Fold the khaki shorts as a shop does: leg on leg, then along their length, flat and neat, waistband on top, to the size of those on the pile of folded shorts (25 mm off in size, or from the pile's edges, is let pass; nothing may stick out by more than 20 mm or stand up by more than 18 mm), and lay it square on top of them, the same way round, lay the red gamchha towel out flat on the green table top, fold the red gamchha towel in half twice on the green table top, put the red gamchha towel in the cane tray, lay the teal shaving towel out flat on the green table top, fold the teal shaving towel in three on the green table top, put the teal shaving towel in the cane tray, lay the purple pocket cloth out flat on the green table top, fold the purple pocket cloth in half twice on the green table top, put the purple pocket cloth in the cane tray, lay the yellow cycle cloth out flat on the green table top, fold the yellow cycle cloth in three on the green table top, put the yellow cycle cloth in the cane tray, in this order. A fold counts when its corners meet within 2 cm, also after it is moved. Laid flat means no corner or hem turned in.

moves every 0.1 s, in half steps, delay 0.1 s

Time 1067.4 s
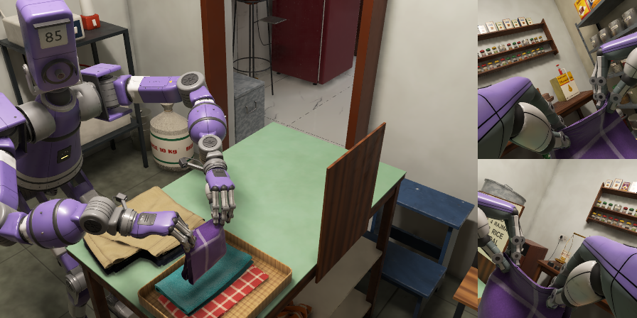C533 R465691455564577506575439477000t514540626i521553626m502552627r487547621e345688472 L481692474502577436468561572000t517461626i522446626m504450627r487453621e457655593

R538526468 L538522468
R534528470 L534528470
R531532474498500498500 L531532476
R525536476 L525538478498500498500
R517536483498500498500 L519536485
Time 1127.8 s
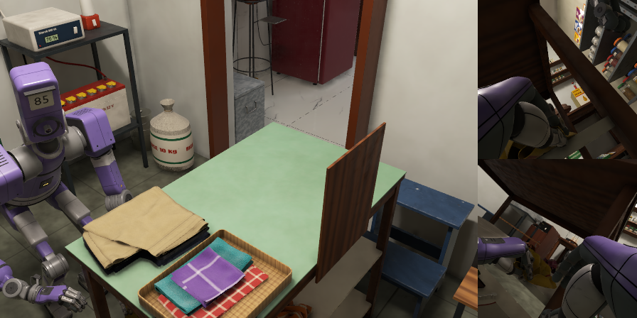C533 R350823518568572488571431488040t515520624i521574625m504574625r488575622e237778552 L391833520541542419481591537000t514457625i522449626m505449627r487453621e366795631

R492490502 L487470521508494506500
R490488503 L485468525510492505500
R490488503 L488468527508492506500
R492490500 L488470527506494506500
R494490500 L490470527506494506500
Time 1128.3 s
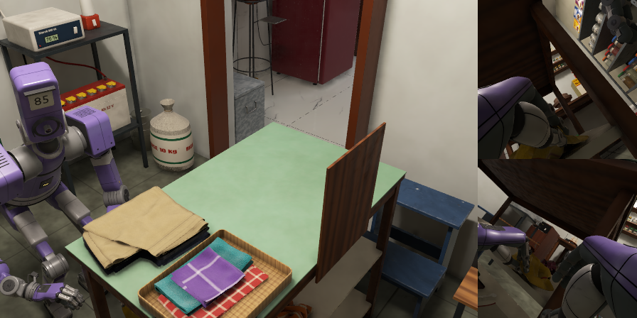C533 R348820519568572488571431488040t515520624i521574625m504574625r488575622e235776552 L388826527544550425474587543000t514457625i522449626m505449627r487453621e358797644

R492490502 L490472527506494506500
R490492503 L488470527506494504500
R492492500 L490470527506494504500e454498529
R494490500 L490470529506494504500
R492490500 L492472529506494504500
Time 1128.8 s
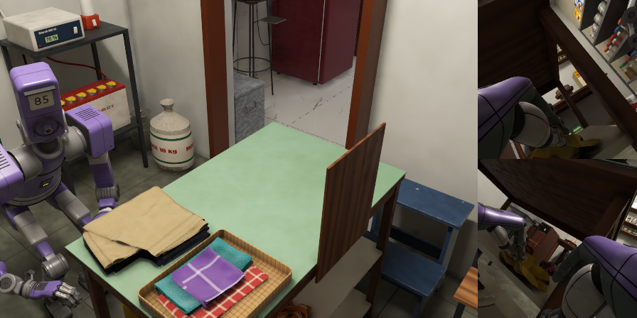C533 R346817519568572488571431488040t515520624i521574625m504574625r488575622e232774552 L385818534545556431468583546000t514457625i522449626m505449627r487453621e346797653

R492492502 L494472528506494504500e451492521
R492492502 L494470528504494504500e465492522
R494490502 L494470528504496504500e477492525
R492490500 L496470528504496502500e488494527
R492492502 L496470528506496502500e500494528
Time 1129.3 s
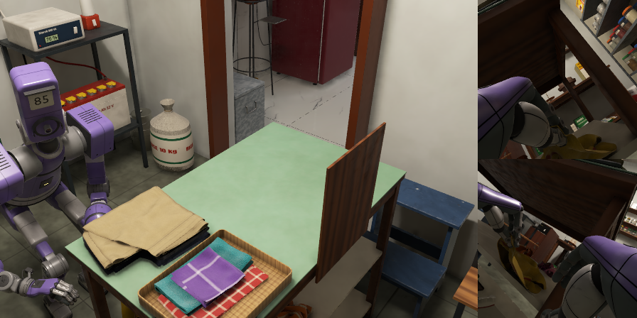C533 R345815520568572488571431488040t515520624i521574625m504574625r488575622e230772552 L383811542546561435463579549000t514456625i522449626m505449627r487453621e337795659

R494492502 L496470528506494504500e514496529
R494492502 L496470528506494504500e524496529
R494492500 L500472526504496504500
R494492500 L500470528504498504500
R494492502 L500470528504498502500
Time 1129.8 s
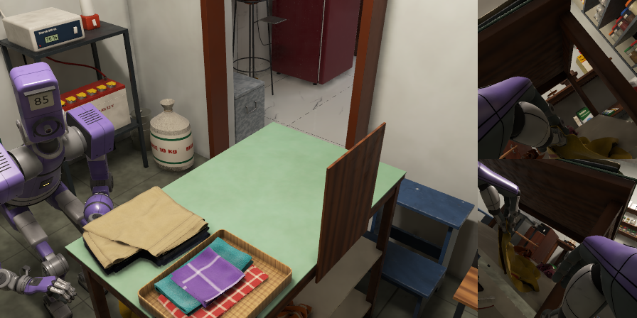C533 R343813520568572488571431488040t515520624i521574625m504574625r488575622e228770553 L383803549546565440459576551000t514456625i522449626m505449627r487453621e341793666

R494494502 L500470528504496502500
R494494500 L502470528
R494494500 L504470528502498502500
R494492500 L504468528502498502500
R496494500 L504470526504496502500
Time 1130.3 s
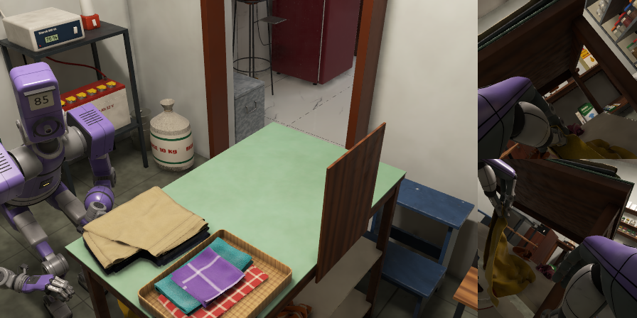C533 R341811520568572488571431488040t515520624i521574625m504574625r488575622e227769553 L383796557546568443456573552000t514456625i522449626m505449627r487453621e343791672

R496494500 L503476522
L505482516
L502490508
R500500500
hold
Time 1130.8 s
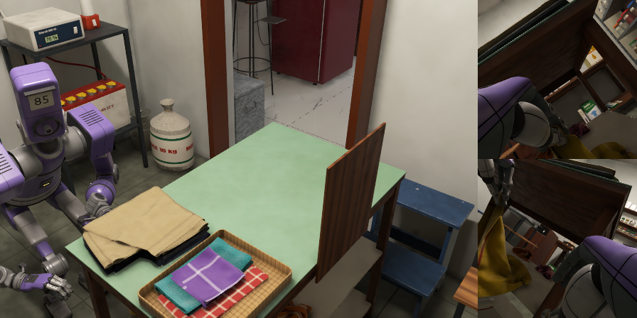C533 R341810520568572488571431488040t515520624i521574625m504574625r488575622e226768553 L384791561547569445455572553000t514456625i522449626m505449627r487453621e345790674

hold
hold
hold
hold
hold
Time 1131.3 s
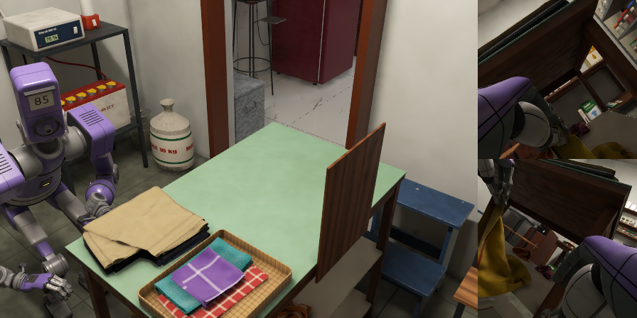C533 R340810520568572488571431488040t515520624i521574625m504574625r488575622e226768553 L384791561547569445455572553000t514456625i522449626m505449627r487453621e345790674

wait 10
R500498500 L500498500
R500490500e500490498 L500490500e516490501
R500478500e498478496 L500478500e528480502
R500468500e498466494 L502466500e532466502
R500460500498500500500e498458494 L500460500e530458502
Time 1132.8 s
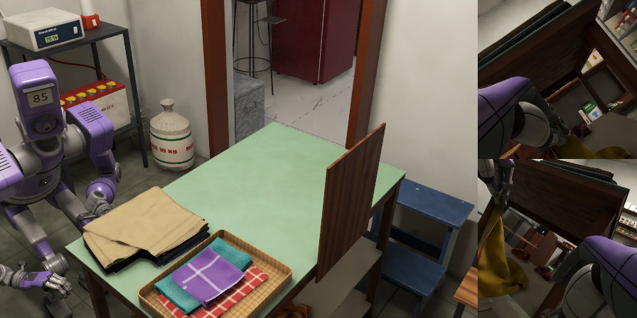C533 R341806520568572488571431488040t515520624i521574625m504574625r488575622e226764552 L384787561547569445455572553000t514456625i522449626m505449627r487453621e349787675

R500450500e496452492 L500448500e530452500
R500444500e495448490 L500444500500500500500e528452498
R500446500e496450492 L500446500e522452499
R500454500e498456494 L500456500e514452501
R500456500500500498500e500456496 L500456500e512452501
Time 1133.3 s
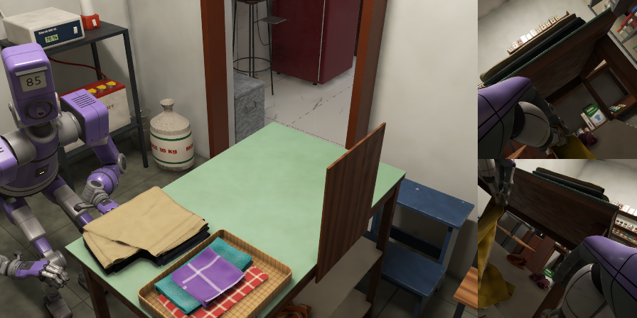C533 R341792520568572488571430488040t515520624i521574625m504574625r488575622e225751550 L384773561547569445455572553000t514456625i522449626m505449627r487453621e355774675

R500458500e500458496 L500458500e512454499
R500460500e500460498 L500458500e510454499
R500458500e500460498 L500458500e508454500
R500456500e500458496 L500456500e510454499
R500458500e500458496 L500458500e510454499
